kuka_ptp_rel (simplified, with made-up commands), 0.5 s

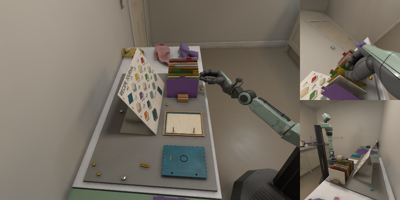R joints 89 1 100 20 -12 70, 155 -641 124, 68 -74 0, -74 -68 0, 11, tips 19 41 148, 31 71 150, 8 71 150, -13 49 80. Torso joints 617. Base. Camera 875 8 817, -36 -65 -67, -83 55 -8

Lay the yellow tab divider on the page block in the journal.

PTP_REL {A1 -2.05, A2 1.72, A3 -1.98, A4 -9.38, A5 0.75, A6 9.17}
GRIP(10.9)
